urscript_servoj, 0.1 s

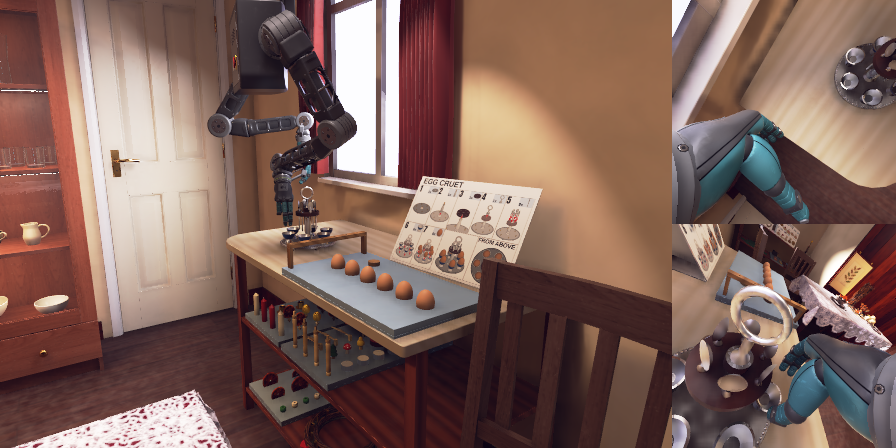R joints 32 7 -120 95 -134 104 36, 64 -67 99, 0 0 -100, -19 -98 0, 56, tips 15 11 124, 24 82 125, 6 82 125, -10 40 66. L joints -39 19 -7 138 9 -104 12, 143 242 243, -69 11 -71, -71 5 70, 96, tips 15 12 123, 21 -106 124, 4 -106 125, -13 -107 122. Torso joints 673. Base. Camera -224 -1690 436, 27 94 -21, 96 -28 -1
servoj([0.5537, 0.1305, -2.0950, 1.6534, -2.3356, 1.8078, 0.6231]) # right
rq_move(107) # right
set_thumb([0.015, 0.011, 0.124]) # right
set_index([0.024, 0.082, 0.125]) # right
set_middle([0.006, 0.082, 0.125]) # right
set_ring([-0.010, 0.040, 0.066]) # right
servoj([-0.6797, 0.3248, -0.1239, 2.4072, 0.1604, -1.8178, 0.2123]) # left
rq_move(0) # left
set_thumb([0.015, 0.012, 0.123]) # left
set_index([0.021, -0.106, 0.124]) # left
set_middle([0.004, -0.106, 0.125]) # left
set_ring([-0.013, -0.107, 0.122]) # left
set_torso([0.673])
set_base([0.000, 0.000, 0.0000])

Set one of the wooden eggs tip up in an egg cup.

servoj([0.5758, 0.1900, -2.0064, 1.8274, -2.2564, 1.9099, 0.7615]) # right
rq_move(106) # right
set_thumb([0.015, 0.012, 0.124]) # right
set_middle([0.006, 0.083, 0.125]) # right
set_base([0.000, 0.000, 0.0002])
